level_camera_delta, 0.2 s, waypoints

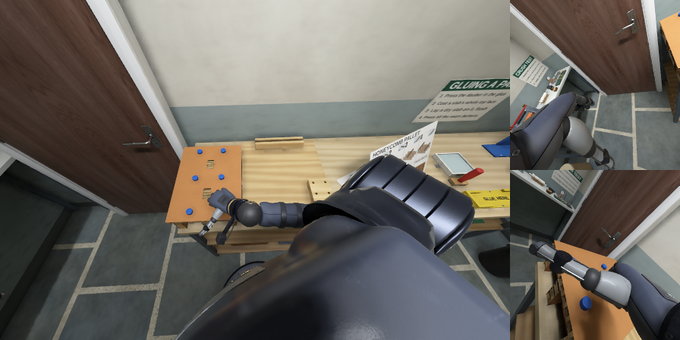R -149 637 260, -23 95 18, -77 -30 57, 8, tips 123 19 41, 20 42 64, 6 41 64, -10 38 59, -21 38 54. L -534 467 -66, 0 100 0, 61 0 -79, 96, tips 15 12 123, 21 -106 124, 4 -106 125, -13 -107 122, -28 -104 102. Base. Head -38 55. Camera 766, 0 82 57, 100 0 0

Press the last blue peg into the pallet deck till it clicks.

R500456500500500500501t500500501i500500500m500499500r500499500l500500500 L500500500 B500500500
